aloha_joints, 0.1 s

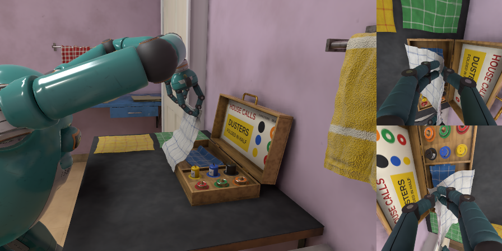R joints 132 37 -74 85 88 -93 -104, 560 31 232, 35 0 -94, -94 0 -35, 0, tips 0 -6 147, 12 4 147, -12 5 148. L joints 141 79 -95 105 -80 80 54, 557 226 239, 34 0 -94, 94 -1 34, 0, tips 0 6 147, 12 -7 148, -12 -7 148. Torso joints 388. Base. Camera 313 -822 413, 25 94 -25, 97 -25 2
[2.457, 1.376, -1.659, 1.833, -1.398, 1.392, 0.943, 0.00, 0.000, 0.006, 0.147, 0.012, -0.007, 0.148, -0.012, -0.007, 0.148, 2.304, 0.652, -1.298, 1.476, 1.544, -1.618, -1.808, 0.00, 0.000, -0.006, 0.147, 0.012, 0.004, 0.147, -0.012, 0.005, 0.148, 0.388, 0.000, 0.000, 0.000]

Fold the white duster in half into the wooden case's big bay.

[2.422, 1.355, -1.665, 1.803, -1.424, 1.357, 0.932, 0.00, 0.000, -0.004, 0.143, 0.012, 0.000, 0.144, -0.012, 0.002, 0.145, 2.280, 0.640, -1.311, 1.443, 1.515, -1.592, -1.835, 0.00, 0.000, 0.003, 0.142, 0.012, -0.002, 0.144, -0.012, -0.003, 0.144, 0.388, 0.000, 0.000, 0.000]
